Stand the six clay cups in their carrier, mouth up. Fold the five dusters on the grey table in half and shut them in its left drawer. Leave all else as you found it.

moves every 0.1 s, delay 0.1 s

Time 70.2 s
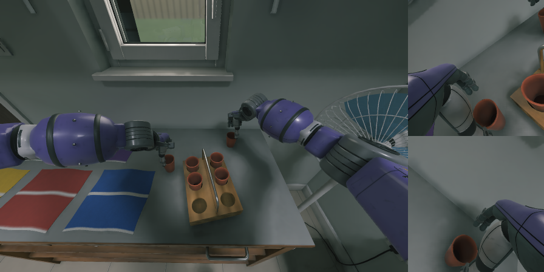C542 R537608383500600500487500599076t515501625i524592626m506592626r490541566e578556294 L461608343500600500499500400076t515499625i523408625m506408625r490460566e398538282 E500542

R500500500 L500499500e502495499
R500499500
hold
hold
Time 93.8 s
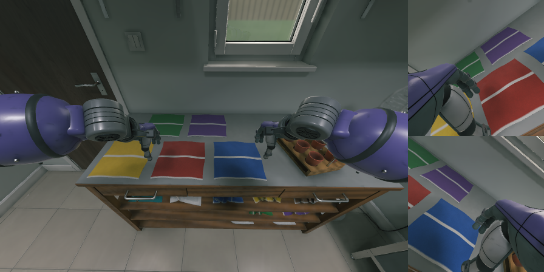C542 R552587334500600500501500600061t515509624i523585625m507585625r490540566e614548265 L455588333500600500499500400061t515492624i524416626m506415625r490460566e389529271 E500542

B490528500
B490527500
B490525500
B491523500
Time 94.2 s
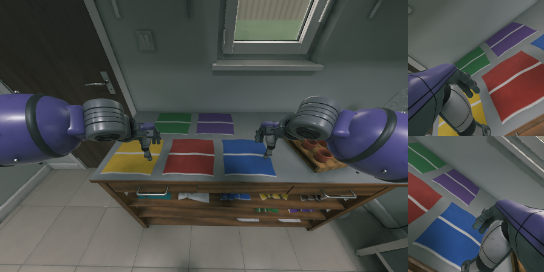C542 R552587334500600500501500600061t515509624i523585625m507585625r490540566e614548265 L455588333500600500499500400061t515492624i524416626m506415625r490460566e388529271 E500542

B492521500
B493519500
B494517500
B494515500
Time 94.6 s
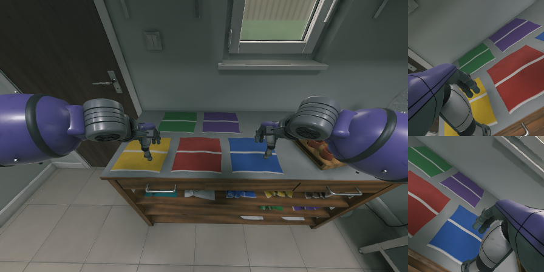C542 R552587334500600500501500600061t515509624i523585625m507585625r490540566e614548265 L455588333500600500499500400061t515492624i524416626m506415625r490460566e389529271 E500542

B495513500
B496510500
B497507500
B498505500
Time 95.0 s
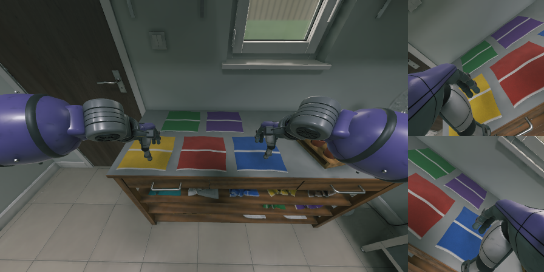C542 R552587334500600500501500600061t515509624i523585625m507585625r490540566e614548265 L455588333500600500499500400061t515492624i524416626m506415625r490460566e389529271 E500542

B499503500
hold
hold
hold
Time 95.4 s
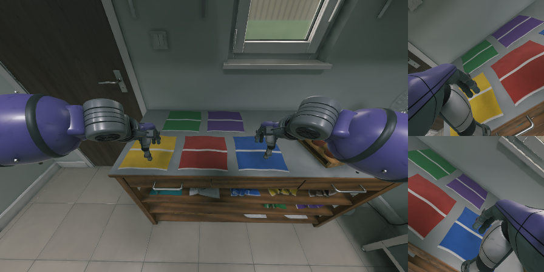C542 R552587334500600500501500600061t515509624i523585625m507585625r490540566e614548265 L455588333500600500499500400061t515492624i524416626m506415625r490460566e389529271 E500542

E503505
E513523
E526546
E533558
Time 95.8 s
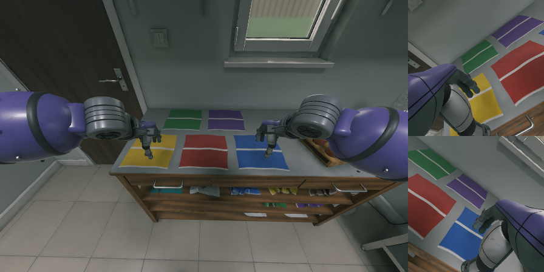C543 R554587334500600500502500600061t515509624i523585625m507585625r490540566e614548264 L456587334500600500498500400061t515492624i524416626m506415625r490460566e389529273 E501543

E528549
hold
hold
hold
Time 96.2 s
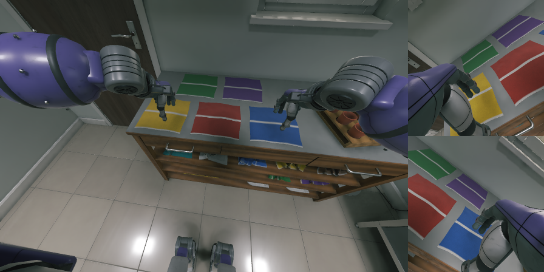C555 R565583330500600500513500599061t515509624i523585625m507585625r490540566e617544253 L468584341500600500486500401061t515492624i524416626m506415625r490460566e395525288 E508555

hold
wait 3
Lt500501500i499498500
Lt500506501i499492501m500495501r500501508
Lt500514500i498485500m499488500r499498529
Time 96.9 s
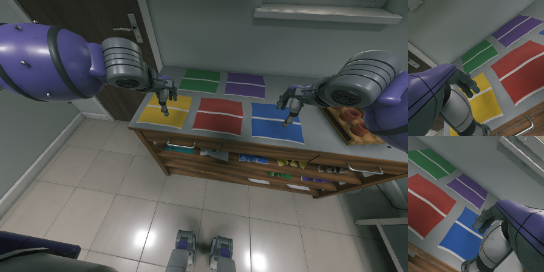C556 R566583329500600500514500599061t515509624i523585625m507585625r490540566e617544253 L469583341500600500485500401063t515492625i524414626m506415625r490460566e395525290 E508556

Lt501517499i498486499m498482500r498469551
Lt501514498i498488498m498484499r498442545
Lr499443523
Lr499463503
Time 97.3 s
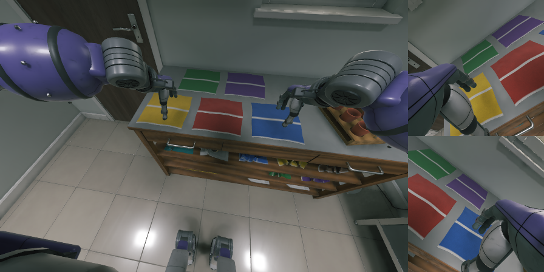C556 R566583329500600500514500599061t515509624i523585625m507585625r490540566e617544253 L469583341500600500485500401096t515511623i521396625m504396626r488419623e395525290 E508556

Lr500484498
Lr500493499
Rt500499500i500502500m500501500
Rt500494501i500508501m499505501r500498508
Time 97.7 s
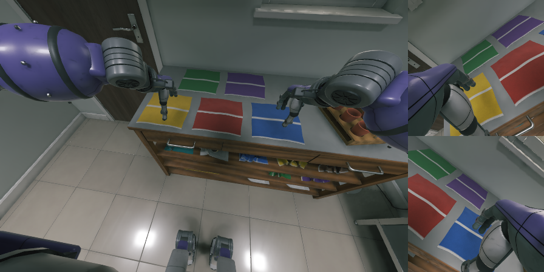C556 R566583329500600500514500599061t515509624i523585625m507585625r490540566e617544253 L469583341500600500485500401096t516512623i521394624m504394625r488394622e395525290 E508556

Rt500486500i499515500m498512500r499502529
Rt500483499i498514500m498517500r498531551
Rt500486498i498511498m498516499r498559545
Rr499557523
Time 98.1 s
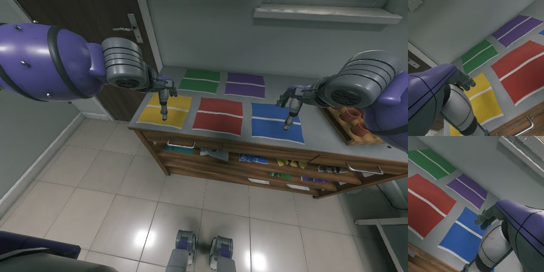C556 R566583330500600500514500599093t515493624i522601625m505600626r489555611e617544253 L469583341500600500485500401096t516512623i521394624m504394625r488393622e395525290 E508556

Rr499537503
Rr500516498
Ri500501500 Lt499499500i500501500m500501500r500501500
L499508492504500500500t499498500r500504500
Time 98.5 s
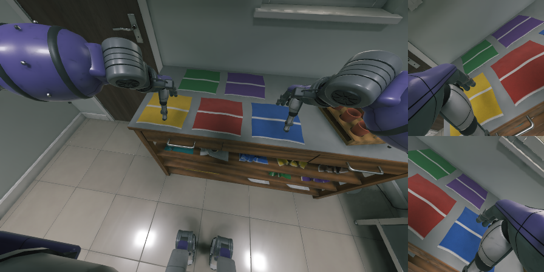C556 R566583330500600500514500599096t515488623i521605624m504606625r488605622e617544253 L469583341500600500485500401096t516512623i521395624m504394625r488393622e395525290 E508556

L497519482509500499500t500488503i500507502m500506500r500509500
L496527475512500498500t500493501i500506501m500504500r500502500
L496528475513500498500t500494500i500507500m500506500r500504500
L497528477513500498500t500497499m500505500r500504500
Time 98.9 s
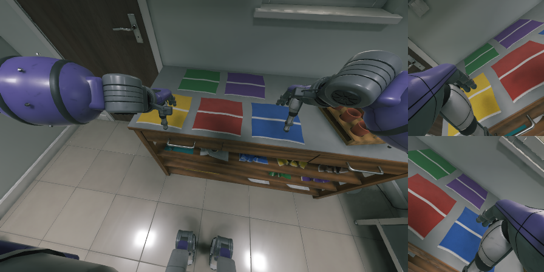C556 R566583330500600500514500599096t515488623i521605624m504606625r488607621e617544253 L468591334502599513486513402088t515503625i521402626m504398625r488399622e392530286 E508556

L498528480512501498500t500496500i500504500m500506500r500505500
L498529482513501498500t500494500i500506500m500505500r500504500
L499530485513500498500t500494500i500506500m500506500r500505500e501523495
L499531489513500498500t500495500i500505500m500510500r500510500e505524498
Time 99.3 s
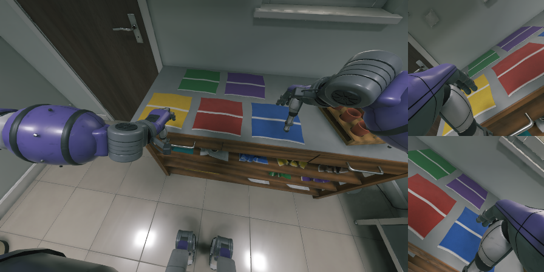C556 R566583330500600500514500599096t515488623i521605624m504606625r488607621e617544253 L467603327504595531486531406076t515498624i521409625m504406625r488405622e390540281 E508556

L500530493513500498500t500495500i500506500m500506500r500510500e507524500
L500532495513500498500t500495500i500506500m500505500r500504500
L501532498514500498500t500495500i500505500m500505500r500505500
L502536500514501498500t500495500i500504500m500505500r500504500
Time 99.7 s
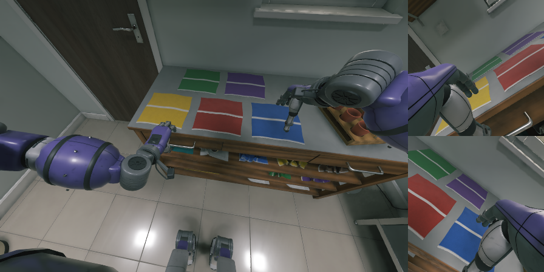C556 R566583329500600500514500599096t515488623i521605624m504606625r488607621e617544253 L467616324507588548487548413062t515492624i521416625m504414625r488414622e393550281 E508556

L502537501514501498500t500498500i500501500m500501500r500505500e519531502
L502538502513500498500t500489500i500506500m500502500r500503500e522531502
L503538502513500498500t500498500i500503500m500503500r500503500e524532500
L503537503513500498500t500497500i500504500m500505500r500503500e526533498
